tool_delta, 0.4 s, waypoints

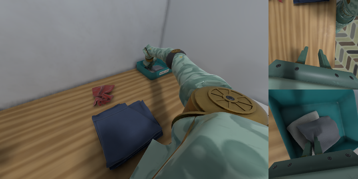R 156 413 768, 23 87 43, 80 -42 43, 9. L -421 227 -17, 20 97 16, 30 9 -95, 35. Base. Head -52 42. Camera 1260, 0 67 74, 100 0 0

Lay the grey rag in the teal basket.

R498488504507500500496 L500500500500500500501 B500500500
